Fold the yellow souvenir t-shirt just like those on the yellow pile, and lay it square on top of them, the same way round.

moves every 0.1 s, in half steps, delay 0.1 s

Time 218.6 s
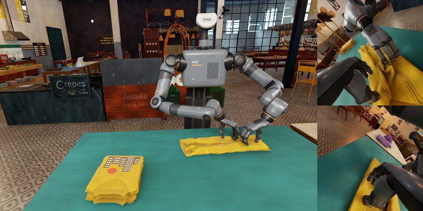C518 R597638495500600500600500494041t516518623i526575625m506575625r485576621e496594533 L619630467500600500600500505051t517487624i527420625m506419625r484419621e686576542

R500504500502498500500
R500504500
R500504500500500500500
R500504500
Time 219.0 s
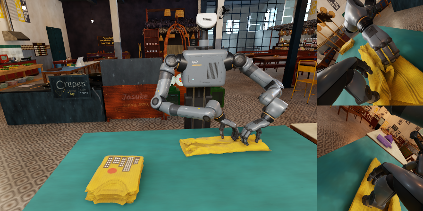C518 R597639494500600500600500495041t516518623i526575625m506575625r485576621e497594533 L619630467500600500600500505051t517487624i527420625m506419625r484419621e686576542

hold
hold
hold
R500502500 L500502500
Ri500501499 L500506500
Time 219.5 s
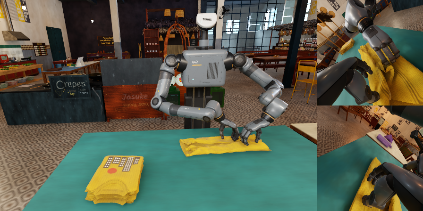C518 R597639494500600500600500494041t516518623i526575625m506575625r485576621e497594533 L619630467500600500600500505051t517487624i527420625m506419625r484419621e686576542

R500502502 L500510500
R500504500 L500512500
Ri500501500 L500514500
L500516500
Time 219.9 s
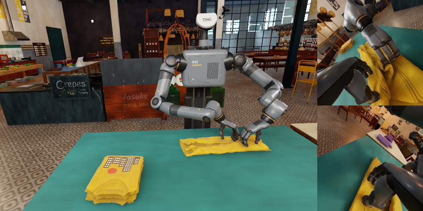C518 R597640495500600500600500494041t516517623i526576624m506575625r485576621e497594533 L619632467500600500600500505051t517487624i527420625m506419625r484419621e685576542

Rm500501500 L500516500
R498504500 L500514500
Rt501501501i500500501 L500512500500500498500
L500508500
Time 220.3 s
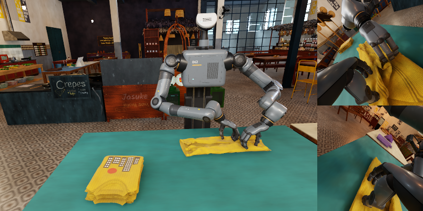C518 R597640495500600500600500495042t516518623i526576624m506576625r485576621e497594533 L619636467500600500600500505051t517487624i527420625m506419625r484419621e684577543

Rt501500500
R500504500
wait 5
L500502496
Ri500501500 L500502492
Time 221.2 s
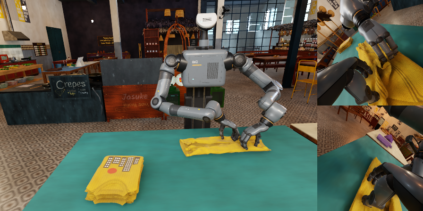C518 R597640495500600500600500495041t517518623i526576625m506576625r485576621e497594533 L619636467500600500600500505051t517487624i527420625m506419625r484419621e684577542

L500502488
L499502482
L501504478
L501504476
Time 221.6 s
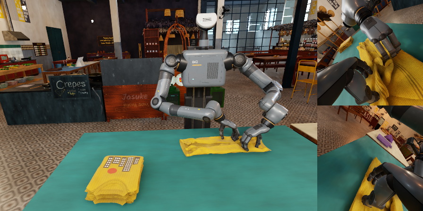C518 R597640495500600500600500495042t517518623i526576625m506576625r485576621e497594533 L619637464500600500600500505051t517487624i527420625m506419625r484419621e683578540

L501502476
L499504476
L499504478
L501502482500500502500
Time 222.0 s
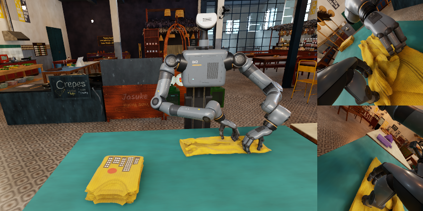C518 R597640495500600500600500495042t517518623i526576625m506576625r485576621e497594533 L619638459500600500600500505051t517487624i527419625m506419625r484419621e681578536

L501500486
L500502490
hold
L500500498
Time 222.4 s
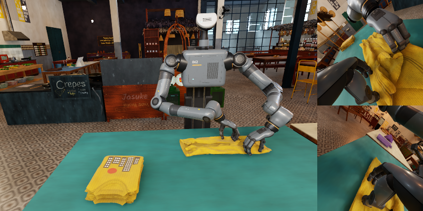C518 R597640495500600500600500495042t517518623i526576625m506576625r485576621e497594533 L619638456499600500600501505051t517487624i527419625m506419625r484419621e679579534

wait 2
Ri500501500
hold
Ri500501500 L500502494
Ri500500499 L502504488
L501504482
L501504478500500498500
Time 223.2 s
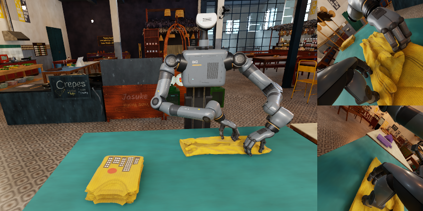C518 R597640495500600500600500495042t517518623i526576625m506576625r485576621e497594533 L619638455499600500600501505051t517487624i527419625m506419625r484419621e678579533

L499502478
Rt501500501 L499498482
Ri500501501 L500486488
L500474492
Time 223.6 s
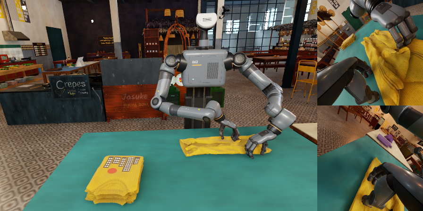C518 R597640494500600500600500495042t517518624i526576624m506576625r485576621e497594533 L619639450500600500600500505051t517487624i527419625m506419625r484419621e676579529

Ri500500501 L502470498
Rt501500500 L504472502
L504474506
Rt501500499 L504476510
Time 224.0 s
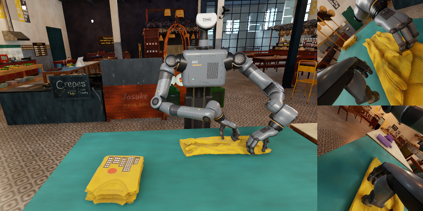C518 R597640494500600500600500495041t517518624i526576625m506576625r485576621e497594533 L620633450500600500600500505051t517487624i527419625m506419625r484419621e678577528

L506478512
L506480512
L504484510
L502490508
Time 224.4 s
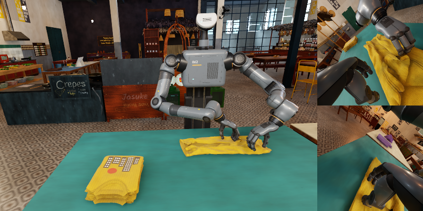C518 R597640495500600500600500495041t517518623i526576625m506576625r485576621e497594533 L621628452500600500600500505051t517487624i527419625m506419625r484419621e680575530

hold
L502500502
Rt500500501
hold
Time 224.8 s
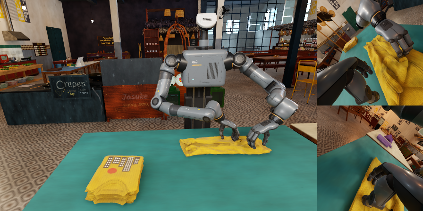C518 R597640494500600500600500495041t517518623i526576625m506576625r485576621e497594533 L621626453500600500600500505051t517487624i527419625m506419625r484419621e681575531

L498500500t500501500i500499500m500499500r500499500
L494500502
L488500504500502500500t500502500i500498500m500498500r500498500
Rt500500499i500500499 L480502509t500503500i500497500m500497500r500497500
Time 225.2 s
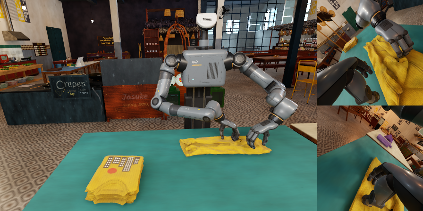C518 R597640495500600500600500495041t517518624i526576625m506576625r485576621e497594533 L620626454500600500600500505053t517488624i527419625m506418625r484418621e681575531

L474502511500502500500
L469504513500504500500t500505500i500495500m500496500r500495500
L467504515t500503500i500498500m500498500r500498500
L469506513500502500500t500506500i501495500m500494500r500495500
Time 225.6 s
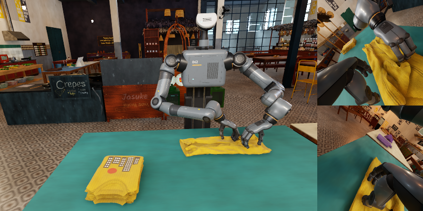C518 R597640495500600500600500495042t517518623i526576624m506576625r485576621e497594533 L614627456500600500600500502061t517492624i527414625m506415625r484414621e680576531

Ri500500501 L471508513500504500500t500503500i500498500m500497500r500498500
L473510513t500506500i501494500m500494500r499494500
L475510513t500503500i500497500m500497500r500497500
L477512513500502502500t500506500i501493500m500493500r499493500
